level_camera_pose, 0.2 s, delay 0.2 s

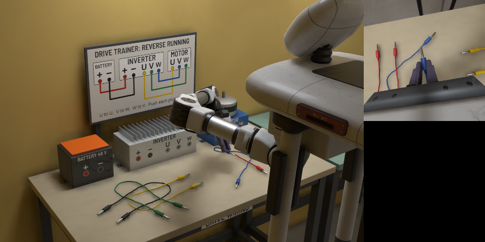R 186 839 1693, 31 86 -39, -77 -1 -64, 12. Base. Camera 942, 1 39 92, 100 -1 0
R547710673531586461423499436012 B500500500

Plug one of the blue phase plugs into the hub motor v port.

R551710683547587484470499405000
